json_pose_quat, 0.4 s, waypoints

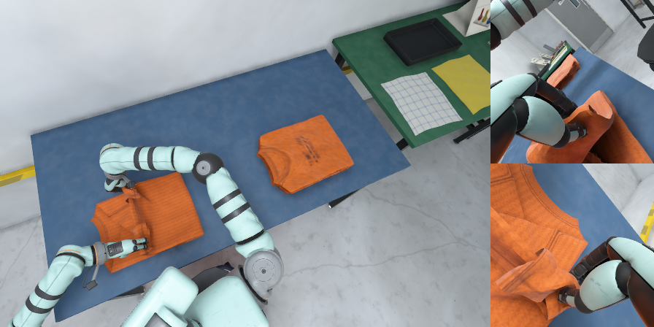R 595 6 906, -6 -30 -95, 18 93 -30, 3, tips 10 32 104, 14 47 104, 3 49 105. L 377 48 905, -7 -38 -92, 17 91 -39, 4, tips 11 -33 104, 17 -49 105, 3 -51 105. Base. Camera 137 -135 1821, 30 -28 -91, -57 -82 6
{"right": {"position": [0.595, 0.006, 0.906], "rotation": [0.016, -0.097, -0.983, 0.152], "gripper": 0.003, "thumb": [0.010, 0.032, 0.104], "index": [0.014, 0.047, 0.104], "middle": [0.003, 0.049, 0.105]}, "left": {"position": [0.377, 0.048, 0.905], "rotation": [0.019, -0.093, -0.976, 0.195], "gripper": 0.004, "thumb": [0.011, -0.033, 0.104], "index": [0.017, -0.049, 0.105], "middle": [0.003, -0.051, 0.105]}, "base": [0.000, 0.000, 0.000]}

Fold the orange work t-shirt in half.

{"right": {"position": [0.600, 0.031, 0.871], "rotation": [0.016, -0.097, -0.981, 0.166], "gripper": 0.000, "thumb": [0.016, 0.060, 0.090], "index": [0.017, 0.031, 0.097], "middle": [0.004, 0.041, 0.101]}, "left": {"position": [0.382, 0.074, 0.870], "rotation": [0.022, -0.093, -0.972, 0.212], "gripper": 0.000, "thumb": [0.016, -0.060, 0.090], "index": [0.017, -0.030, 0.097], "middle": [0.004, -0.040, 0.101]}}
